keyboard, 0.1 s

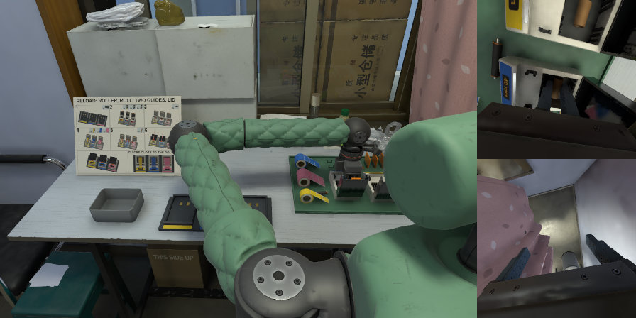R 844 449 921, 0 100 0, 100 0 -6, 110. L 334 695 843, -1 100 -7, -7 -8 -99, 15. Base. Camera 726, -2 56 83, 100 4 0

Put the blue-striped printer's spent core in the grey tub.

L> r7 x5
